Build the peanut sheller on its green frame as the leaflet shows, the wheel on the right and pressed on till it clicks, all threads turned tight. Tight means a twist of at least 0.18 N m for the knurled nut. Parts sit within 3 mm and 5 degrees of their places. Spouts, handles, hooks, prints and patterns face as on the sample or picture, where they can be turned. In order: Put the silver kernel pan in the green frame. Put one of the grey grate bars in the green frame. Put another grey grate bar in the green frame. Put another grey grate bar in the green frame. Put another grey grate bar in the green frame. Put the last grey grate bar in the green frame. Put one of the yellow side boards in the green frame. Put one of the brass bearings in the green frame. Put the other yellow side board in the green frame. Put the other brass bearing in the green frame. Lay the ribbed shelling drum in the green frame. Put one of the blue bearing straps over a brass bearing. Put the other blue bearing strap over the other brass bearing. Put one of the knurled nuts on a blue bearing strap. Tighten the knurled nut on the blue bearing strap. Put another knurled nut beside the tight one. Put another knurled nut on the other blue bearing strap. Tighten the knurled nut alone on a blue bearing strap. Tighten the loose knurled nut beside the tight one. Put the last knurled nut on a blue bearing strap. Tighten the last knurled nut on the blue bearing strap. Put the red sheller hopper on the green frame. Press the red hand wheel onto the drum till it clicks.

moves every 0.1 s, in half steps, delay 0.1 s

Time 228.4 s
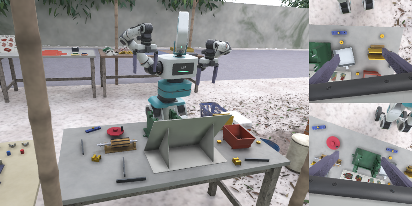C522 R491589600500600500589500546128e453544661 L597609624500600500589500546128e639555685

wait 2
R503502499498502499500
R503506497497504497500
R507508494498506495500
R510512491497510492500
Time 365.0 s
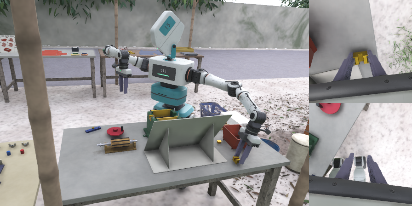C522 R453635627500600500432500573040e417574693 L628680504480598496519500402042e633601580

L509424536
L509422558
L500434575
L490450591
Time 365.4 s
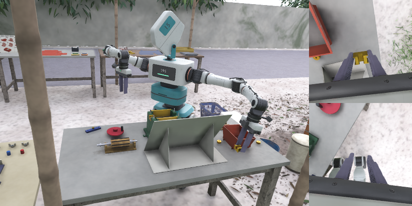C522 R453635627500600500432500573040e417574693 L630664511480598495519499402042e644599590

L480470600504502501500
L471484600
L463496599e530544564
L456506599e523548561
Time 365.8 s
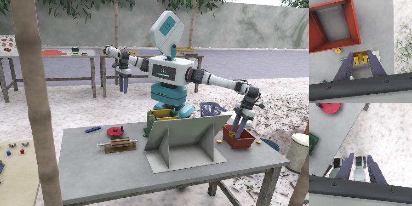C522 R453635627500600500432500573040e417574693 L625656532480598495519499402042e655608606

L446516592503500503500
L436524584504498501500
L429532580
L428536577e507516531
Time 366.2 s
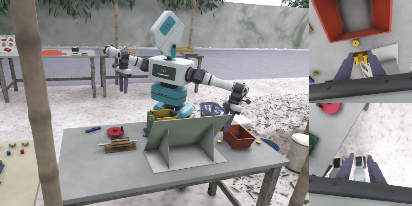C522 R453635627500600500432500573040e417574693 L614659552481598495520499402042e659616619

L428538572503498503500e505516526
L430540567e503508519
L443546557e503502514
L458548541502500501500e504500510
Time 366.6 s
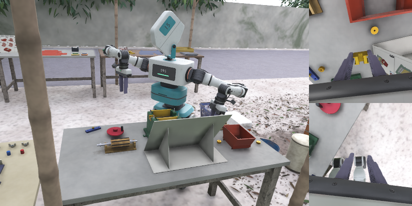C522 R453635627500600500432500573040e417574693 L598667567480598495521499402042e660619624

L478542522e503500508
L493532506e503504508
L500516500e502502505
hold
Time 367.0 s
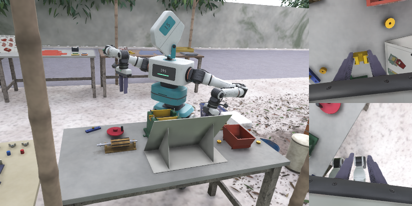C522 R453635627500600500432500573040e417574693 L592676572480598496521500402042e661619626

L500500500
hold
hold
L500508500
L500518500
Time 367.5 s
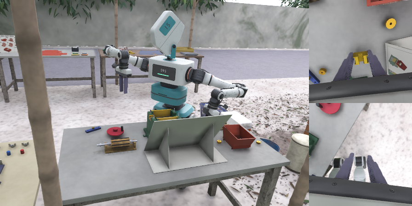C522 R453635627500600500432500573040e417574693 L592677572480598496521500402042e661619626

L502522501
L502522501
L500518500
L500514500
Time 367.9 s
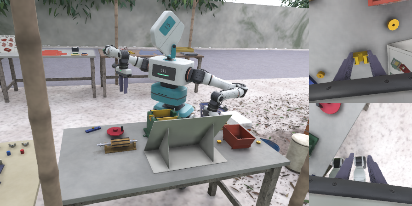C522 R453635627500600500432500573040e417574693 L593682572480598496521500402042e661619626

hold
L500502500
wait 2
L500502500500500500519
hold
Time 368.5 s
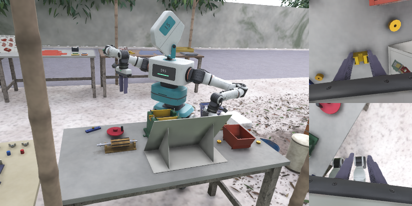C522 R453635627500600500432500573040e417574693 L592683572480598496521500402042e661618626

hold
L500500500
hold
hold
L500492500
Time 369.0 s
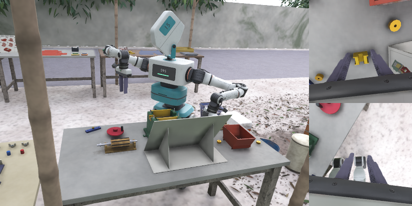C522 R453635627500600500432500573040e417574693 L593684572480598496521500402061e661618626

L500476500
L497460501500498500500e499506497
L497450501502496501500e497506492
L494452500505482498500e496496479
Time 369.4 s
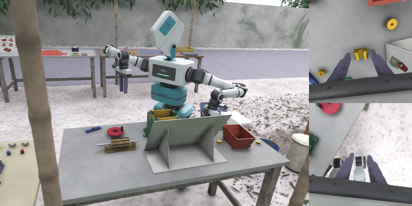C522 R453635627500600500432500573040e417574693 L592677573480598495522500402061e661619626

L487466501509460493500e492482460
L480476503513444490500e487474445
L478480502513438490500e483472441
L478480502511436489500e482470443
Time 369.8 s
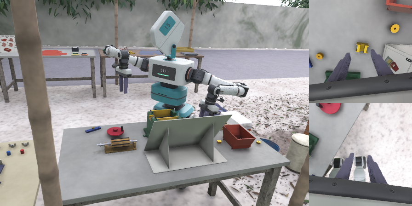C522 R453635627500600500432500573040e417574693 L589669573487599497553505415061e659616619

L477480504509434488500e476468441
L478482502507438488500
L480484501504446489500
L484488502503456493500
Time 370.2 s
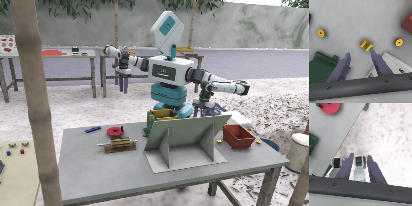C522 R453635627500600500432500573040e417574693 L584665573497600499586502449061e655609606

L490492503501470496500
L496496500501484498500
hold
hold
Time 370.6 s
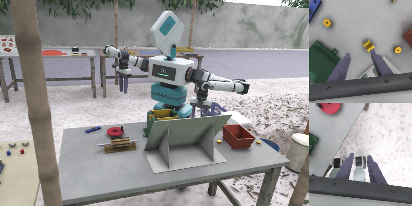C522 R453635627500600500432500573040e417574693 L582664573500600500594500467061e652605600

hold
B500500503
B500500513
B500500528
R503500499 L502500501500498500500 B500500542
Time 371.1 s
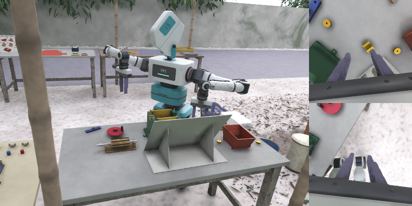C522 R454635626500600500431500572040e416574691 L584664574500600500595500468061e653605602

B500500553
R501500498 L502500501 B500500561
B500500567
B500500570
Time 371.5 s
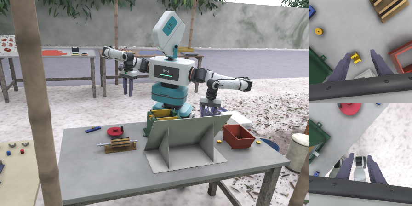C522 R465635612500600500420500560040e417574671 L601664582500600500599500485061e665605620

B500500570
B500500567
B500500562
B500500553
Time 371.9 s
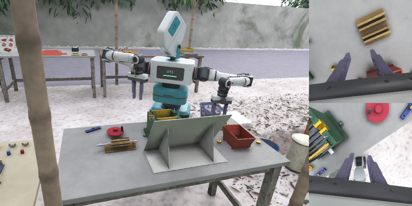C522 R482635597500600500409500542040e424574644 L623664597500600500600500506061e677605648

B500500541
B500500528
L498500499 B500500514
R497500501
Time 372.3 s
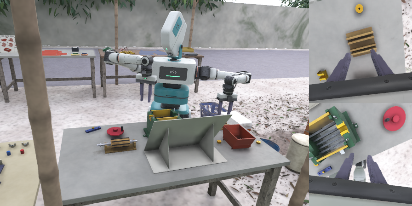C522 R495635590500600500404500529040e431574628 L634664608500600499598500519061e681605666

L498500499
hold
hold
R499500497500500500532 L498500499500500500485
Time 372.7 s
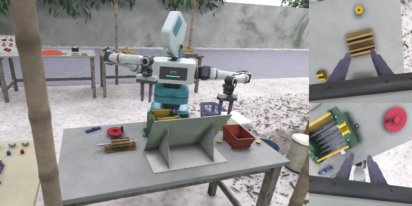C522 R495635589500600500404500529040e431574628 L634664608500600500598500520061e681605666

R493504486499506502500 L487500490
R485508473499512502500 L472500478
R475514455499518504500 L455500463
R466518439498524506500 L438500450
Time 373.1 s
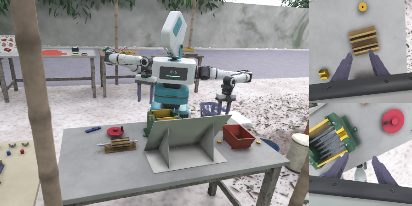C522 R493636585499600500406499535072e431575627 L630664605500600500598500520046e681602662

R459522424495530507500 L425500440
R454524415495534507500 L419502433
R453526412495536507500 L415500432499498502500e445456396
R453526412493536508500 L415500432e435460403
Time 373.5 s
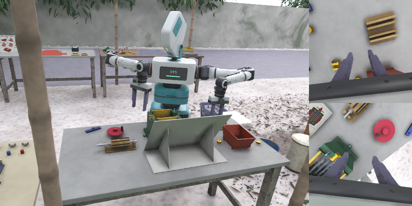C522 R484641568494600498417496556072e434577623 L613664591501600500598499520046e674592639

R451526412491534507500 L415502432
R452526410491534507500 L419504433
R452526410491536507500 L434514445
R454526411491536507500 L452528459
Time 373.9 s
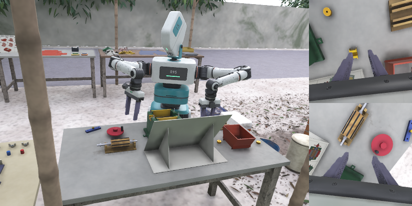C522 R473647548488599496436495576072e442580616 L595665576501600501598499521046e658585618

R455524413489534506500 L477532478
R456526416489532506500 L494528493
R464532434491524505500 L500516500
R479540455492516503500
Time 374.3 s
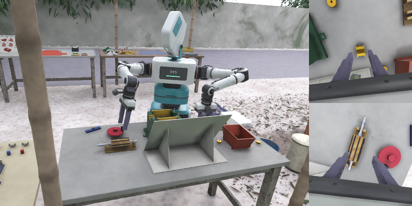C522 R464653529482598494458498590072e455586607 L590671572500600500598500521046e652587611

R489538474495508502500 L502500501
R497530492
R501518498
hold
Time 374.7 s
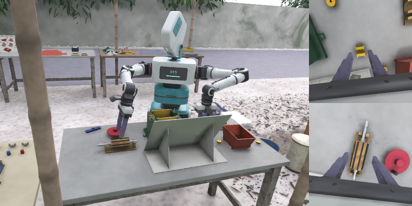C522 R462661525481598493462500593072e461592604 L590672572500600500598500521046e652588612

hold
hold
R503512499500506500500 L501514498
R503526499500510500500 L499530497
R505542498500510500500 L498544499e494510493
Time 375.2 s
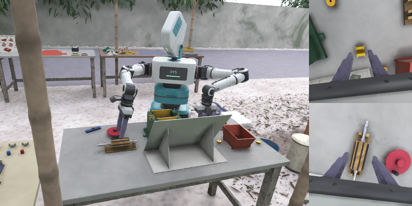C522 R462662525481598493464500593072e462593604 L591673572500600500598500521046e652588611

R503552497498510499500 L500548500
R503552499 L501540498
R500544500500502500500 L500528500500500500460
R500534500 L500514500500500500460
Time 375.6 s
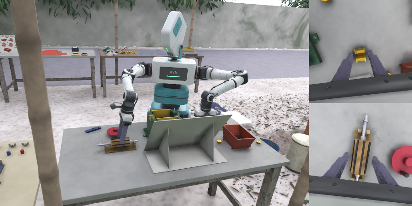C522 R462672525481598493470501595072e463599603 L590682572500600500598500521046e651591610

R500524500 L500504500500500500460
R500512500
L500500500500500500460
L500500500500500500490
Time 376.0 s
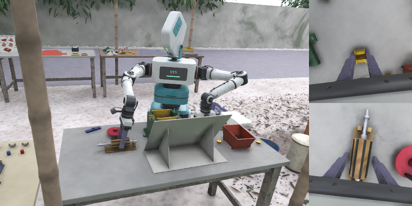C522 R462678525481598494470500596072e465602603 L590684572500600500598500521029e651592609

R500500500500500500460 L500500500500500500490
R500500500500500500460 L500500500500500500490
R500500500500500500460
hold
R500500500500500500460
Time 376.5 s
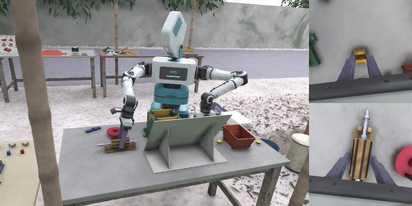C522 R462678525481598494470500596056e465602603 L590684572500600500598500521029e651592609

R500500500500500500490
R500500500500500500490
R500500500500500500490
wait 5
L500486500
L497468501
L486450503500498500500
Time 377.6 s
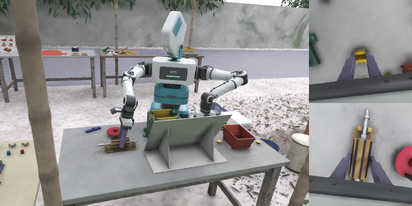C522 R462678525481598494470500596054e465602603 L590683572500600500598500521029e651592610

L473438504501498498500
L457428506501498496500e465460484
L442426509502496494500e452454479
L435424511502496494500e446458478
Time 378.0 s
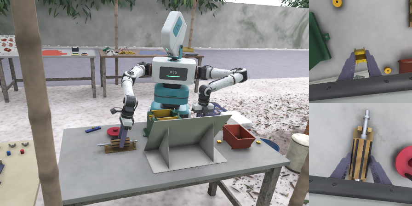C522 R462678525481598494470500596054e465602603 L585670573501600500598499522029e648586608

L436424513501496496500e445460482
L435424511501496496500e443458486
L435424511501496496500
L433428512502496494500
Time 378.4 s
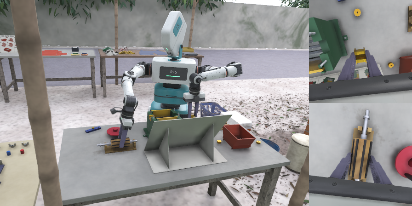C522 R462678525480598494470500596054e465602603 L570653575505600502597495525029e635576604

L431432511500498494500
L424444513500496496500
L421462514501496496500e415476496
L438500510501496496500
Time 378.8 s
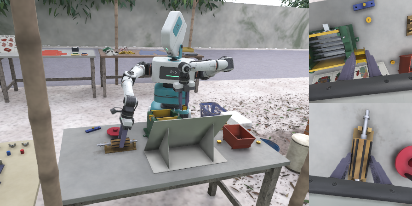C522 R462678525481598494470500596054e465602603 L554638578509600503595490528029e618569602

L461532506
L484540502500500500500
L497530501
L500516500
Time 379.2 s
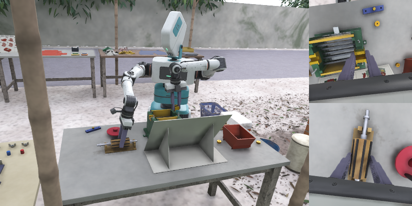C522 R462678525480598494470500596054e465602603 L545642579512599504595488530029e608569600

hold
hold
hold
L500508500
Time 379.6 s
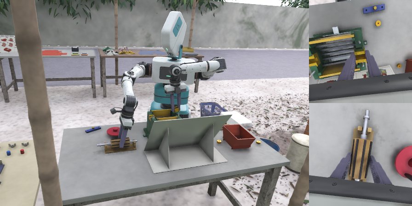C522 R462678525481598494470500596054e465602603 L545644579511599504595488529029e608571599

L500516500
L500518500
L500516500
L500514500
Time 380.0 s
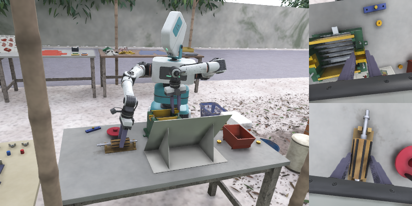C522 R462678525481598494470500596054e465602603 L545647579511599504595488529029e608572599

L502510501
L506504502
L510502502499500502500
L508502501501500513500
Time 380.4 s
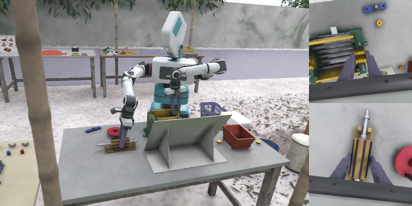C522 R462678525481598494470500596054e465602603 L545649579511599504595488529029e609573598

L506504502503498520500
L502504501504498517500
L501504498506500507500
L500504494506500502500
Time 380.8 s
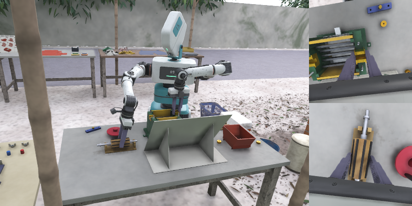C522 R462678525481598494470500596054e465602603 L546650579498600505595500530029e618575599

L501504492500500500500
L501506496492500499500e499488504
L501508498488500497500
L500512500490500498500
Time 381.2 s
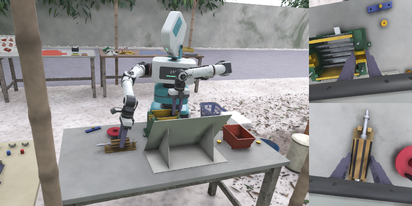C522 R462678525481598494470500596054e465602603 L546651579499600504596500530029e618575599

L499518502
L499516502498500499500
L500512500
hold
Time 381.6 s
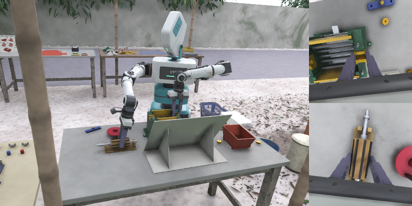C522 R462678525480598494470500596054e465602603 L546654579500600500596500530029e617575599

hold
L500502500500500500510
hold
hold
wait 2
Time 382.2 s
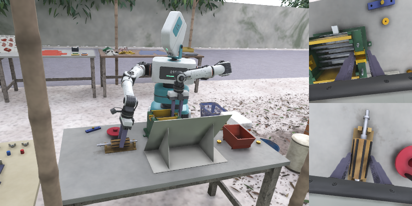C522 R462678525481598494470500596054e465602603 L546655579500600500596500530039e617576599

hold
R500498500 L500496500
R500486500 L500484500
R500470500 L500470500
R500452500 L499456502
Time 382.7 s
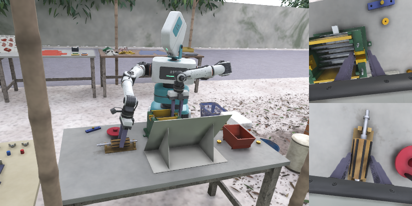C522 R462677525480598494470500596054e464602603 L546654579500600500596500530039e617575599

R505440504 L502450505500504500500
R522432515 L507448520500520500500
R540430529e473444515 L514454540500540500500e520478514
R551430540 L517470554500554500500e525484512
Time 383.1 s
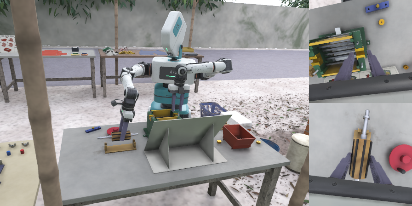C522 R464665526481598494470500595054e462594604 L546643581500600500597500523039e619571601

R559432545 L520490562500560500500e527498509
R565434548 L520510564501562498500e526508504
R564436549 L520524564501564498500e523512501
R567436548 L520538564502564501500
